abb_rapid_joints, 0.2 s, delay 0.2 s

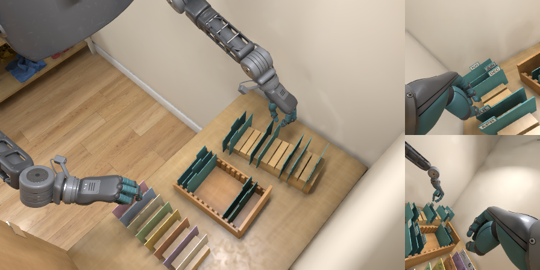R joints -41 18 5 127 77 -41 -69, 332 -177 300, 36 35 -86, 61 61 50, 10, tips 15 34 124, 24 59 125, 6 59 126, -10 40 66. L joints -19 21 -2 106 5 -47 23, 431 331 176, 6 0 -100, -99 -16 -6, 9, tips 15 -35 125, 24 -59 126, 6 -59 126, -10 -40 66. Torso joints 748. Base. Camera 693 -222 1063, -40 33 -86, 71 70 -7
T_ROB_R: MoveAbsJ [-41.1,18.4,5.4,127.4,76.5,-41.2,-68.5], vmax, fine, tool0;
T_ROB_R: g_MoveTo 9.6;
T_ROB_R: Set_thumb [15.1,34.2,124.4];
T_ROB_R: Set_index [23.7,58.7,125.2];
T_ROB_R: Set_middle [5.9,58.8,125.6];
T_ROB_R: Set_ring [-10.1,40.2,66.3];
T_ROB_L: MoveAbsJ [-19.3,20.7,-1.8,105.8,5.1,-46.8,22.6], vmax, fine, tool0;
T_ROB_L: g_MoveTo 9.2;
T_ROB_L: Set_thumb [15.1,-34.8,124.5];
T_ROB_L: Set_index [24.1,-59.1,125.7];
T_ROB_L: Set_middle [5.9,-58.8,125.6];
T_ROB_L: Set_ring [-9.8,-40.2,65.9];
Set_torso [748.1];
Set_base [0.0,0.0,0.0];

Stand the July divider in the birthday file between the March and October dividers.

T_ROB_R: g_MoveTo 9.4;
T_ROB_R: Set_thumb [15.1,34.7,124.0];
T_ROB_R: Set_index [23.7,59.2,124.9];
T_ROB_R: Set_middle [5.9,58.3,125.1];
T_ROB_R: Set_ring [-10.2,39.9,66.6];
T_ROB_L: MoveAbsJ [-18.1,19.5,-2.7,100.3,3.9,-42.4,22.5], vmax, fine, tool0;
T_ROB_L: g_MoveTo 7.8;
T_ROB_L: Set_thumb [15.2,-37.7,124.5];
T_ROB_L: Set_index [24.1,-56.0,125.8];
T_ROB_L: Set_middle [5.9,-56.3,125.6];
Set_base [-0.2,0.0,0.0];
